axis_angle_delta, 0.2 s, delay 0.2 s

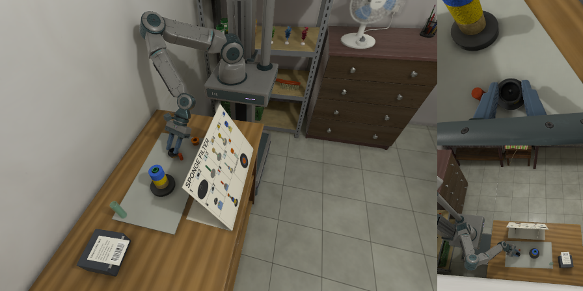R 575 -130 50, 67 -17 -72, -24 -97 1, 33. Base. Camera 1116 361 824, -60 -28 -75, -33 94 -9

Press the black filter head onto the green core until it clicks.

position: 1.8 0.6 5.8; rotation: -0.48 0.87 -0.12 0.1; gripper: 3.0
base: 0.0 0.0 0.0
